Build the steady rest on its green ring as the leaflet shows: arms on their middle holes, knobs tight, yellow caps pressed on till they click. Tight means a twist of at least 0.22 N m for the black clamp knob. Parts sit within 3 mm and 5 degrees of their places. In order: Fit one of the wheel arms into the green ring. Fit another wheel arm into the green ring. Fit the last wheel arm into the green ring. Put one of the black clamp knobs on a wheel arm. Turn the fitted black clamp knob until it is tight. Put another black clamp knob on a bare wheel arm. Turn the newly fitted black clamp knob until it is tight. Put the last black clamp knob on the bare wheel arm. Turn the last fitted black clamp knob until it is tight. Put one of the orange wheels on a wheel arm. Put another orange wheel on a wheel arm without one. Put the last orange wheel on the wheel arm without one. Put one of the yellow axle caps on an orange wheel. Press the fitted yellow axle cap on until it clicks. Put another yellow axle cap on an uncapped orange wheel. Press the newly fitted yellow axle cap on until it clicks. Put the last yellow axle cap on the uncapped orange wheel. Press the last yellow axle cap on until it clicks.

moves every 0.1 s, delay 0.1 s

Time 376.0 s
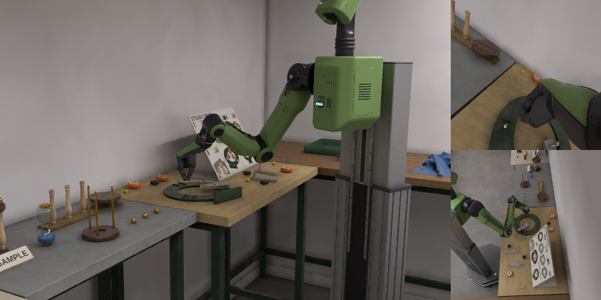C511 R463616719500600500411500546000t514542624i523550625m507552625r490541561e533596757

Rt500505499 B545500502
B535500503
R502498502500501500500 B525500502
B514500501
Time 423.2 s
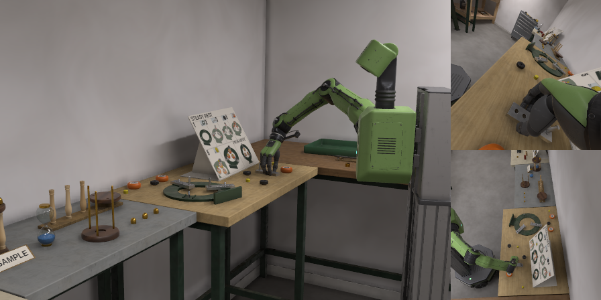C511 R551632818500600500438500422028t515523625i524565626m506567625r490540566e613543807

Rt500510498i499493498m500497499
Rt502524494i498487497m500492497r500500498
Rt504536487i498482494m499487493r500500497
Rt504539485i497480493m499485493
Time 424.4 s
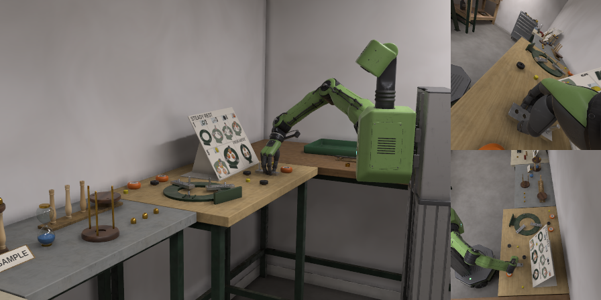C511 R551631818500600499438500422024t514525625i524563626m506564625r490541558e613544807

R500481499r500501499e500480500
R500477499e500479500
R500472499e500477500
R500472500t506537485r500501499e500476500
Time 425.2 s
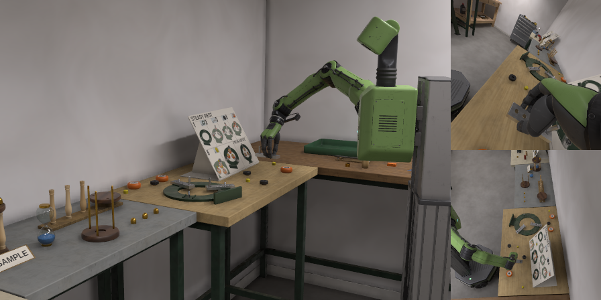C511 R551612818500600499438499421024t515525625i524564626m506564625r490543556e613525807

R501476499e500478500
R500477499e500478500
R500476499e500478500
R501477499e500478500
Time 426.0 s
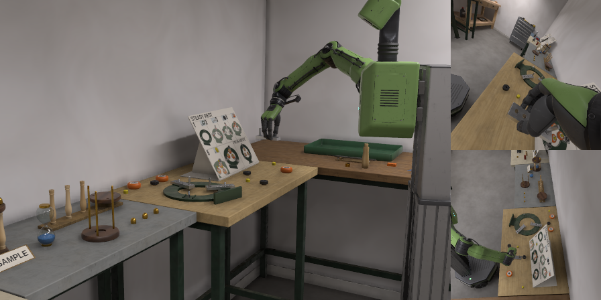C511 R551592818500600499438499422024t515525625i524564626m506564625r490543556e613505807

R500478499e500478500
R501481499e500479500
R501486499e500483500
R500492499e500491500
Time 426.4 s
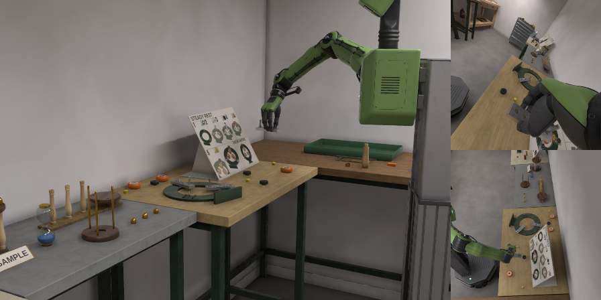C511 R551584818500600500438500422024t515525625i524564626m506564625r490543556e613495807

hold
hold
B500500502
B500500510
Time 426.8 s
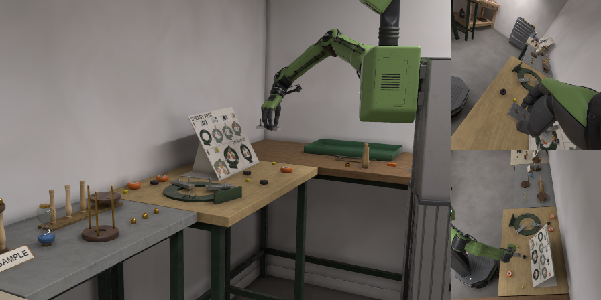C511 R551582818500600500438500422024t515525625i524564626m506564625r490543556e613493807

B500500523
B500500537
B500500549
R498499498 B500500558
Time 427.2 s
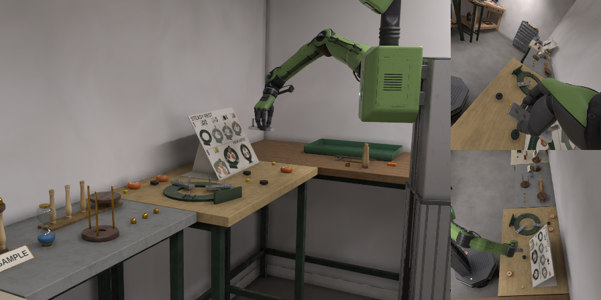C511 R540582810500600500444500417024t515525625i524564626m506564625r490543556e605493805

B500500566
B500500572
B500500575
B500500575
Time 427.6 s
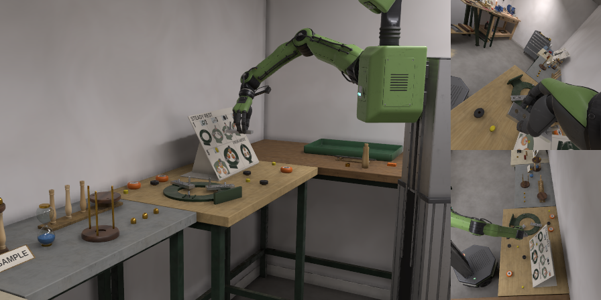C511 R517582786500600500462500407024t515525625i524564626m506564625r490543556e582493795

R500499499 B500500573
B500500568
B500500561
B500500552
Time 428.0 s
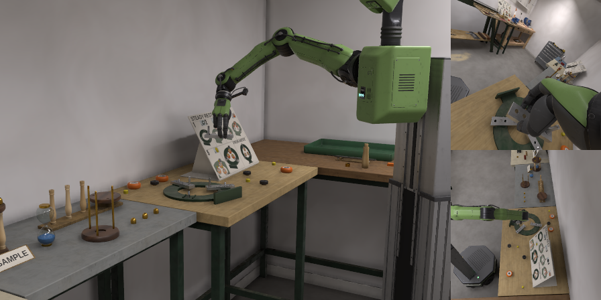C511 R498582756500600500483500401024t515525625i524564626m506564625r490543556e559493779

B500500541
R500500501t504537485i497480492 B500500529
B500500515
R501499502
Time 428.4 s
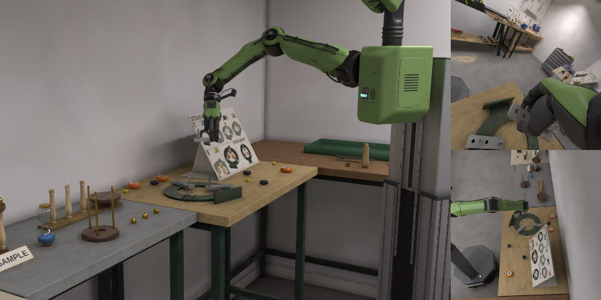C511 R490582739500600500494500400024t515525625i523564626m506564625r490543556e548493767

R501499502
hold
hold
hold
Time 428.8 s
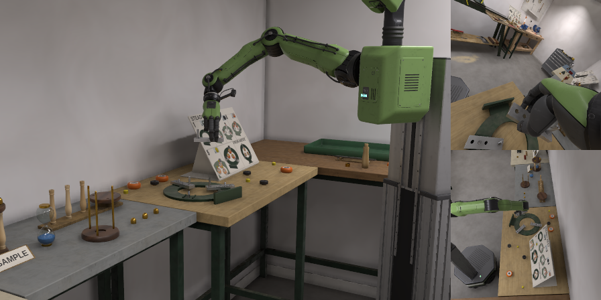C511 R490582740500600500494500400024t514525625i523564626m506564625r490543556e547493767

R494501505498505505500
R488502512496510510500
R484504519494515515500
R481505523493519517500
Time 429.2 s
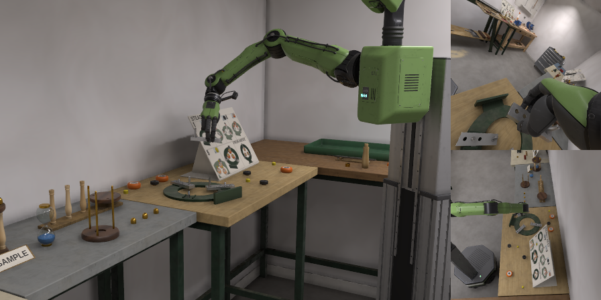C511 R486583743490599496485495401024t514525625i523564626m506564625r490543556e550495771

R480506523493521518500
R481507521493522517500
R482509520493523516500
R484511519492523514500
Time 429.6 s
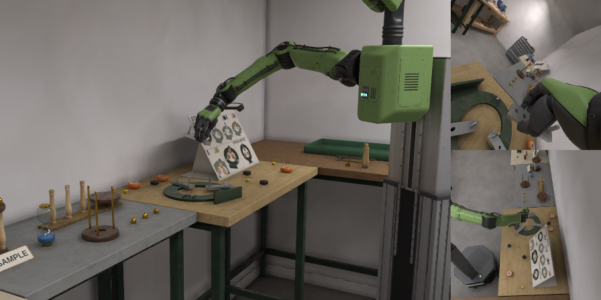C511 R477585753464593493458477412024t514525625i523564626m506564625r490543556e562506784

R486513516492524513500
R488515513492525511500
R491517508491526509500
R493520502490526507500
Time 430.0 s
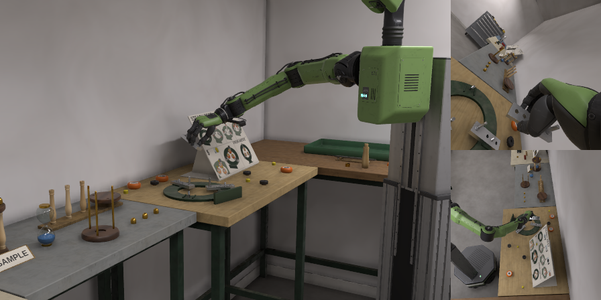C511 R470591760447585499435459436024t514525625i523564626m506564625r490543556e573525791

R495523495490526504500
R496526487489525502500
R498527475488525499500
R500526465487524495500
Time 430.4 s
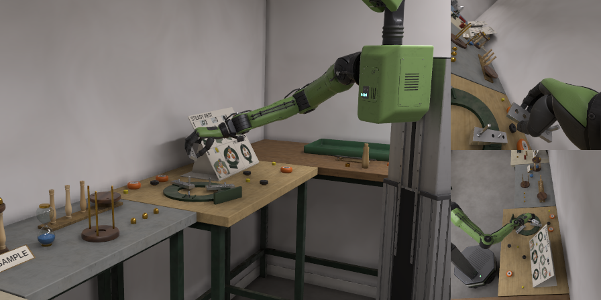C511 R469602757444583507419448473024t514525625i523564626m506564625r490543556e581551787

R501523455486521493500
R500520451486519490500
R496517451488518487500
R490515454490516483500
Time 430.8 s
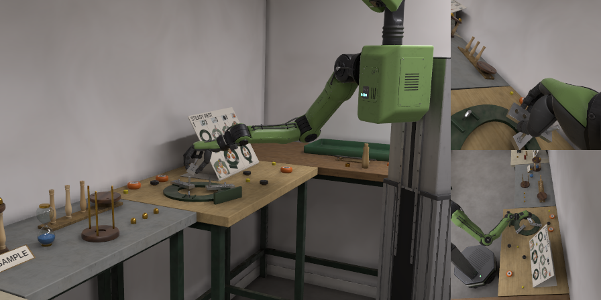C511 R469612738458591504410458511024t514525625i523564626m506564625r490543556e581577767

R483514461493515479500
R479511468496512477500
R482505474498507479500
R488501481498504484500
